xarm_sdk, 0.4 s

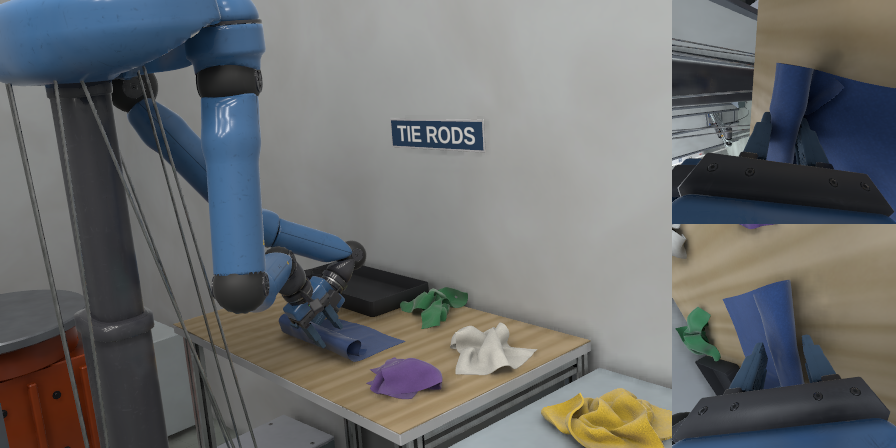R 349 -59 914, 50 -1 -86, -86 3 -50, 50. L 361 66 894, -76 1 -64, 64 -1 -76, 34. Base. Camera -632 -1452 1544, 58 78 -22, 79 -61 -9
right.set_servo_cartesian([348.9, -58.5, 914.1, -149.9, 0.4, -91.4])
right.set_gripper_position(453)
left.set_servo_cartesian([361.3, 65.6, 893.7, -130.2, 0.1, 89.4])
left.set_gripper_position(311)
base.move(0.0, 0.0, 0.0)

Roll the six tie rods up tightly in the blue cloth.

right.set_servo_cartesian([355.4, -59.1, 903.2, -149.9, 0.4, -91.4])
right.set_gripper_position(366)
left.set_servo_cartesian([361.7, 65.6, 894.4, -130.1, 0.5, 89.4])
left.set_gripper_position(223)
base.move(0.1, 0.1, 0.0)
